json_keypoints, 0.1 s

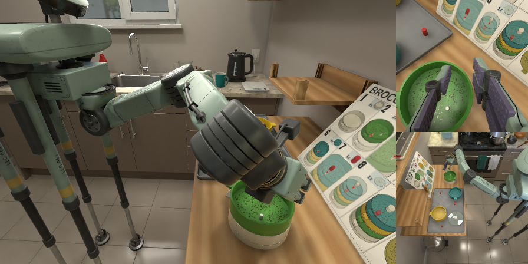R 812 -258 135, 48 55 -68, 79 -61 6, 34. Base. Camera 694 -577 414, -17 86 -48, 98 19 -1
{"arm": {"points": [755.0, -324.1, 217.4, 791.2, -241.6, 133.6, 833.8, -274.5, 137.0]}, "base": [0.0, 0.0, 0.000]}

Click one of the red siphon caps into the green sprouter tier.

{"arm": {"points": [767.7, -271.0, 224.8, 794.0, -199.8, 128.1, 838.6, -229.8, 133.2]}}
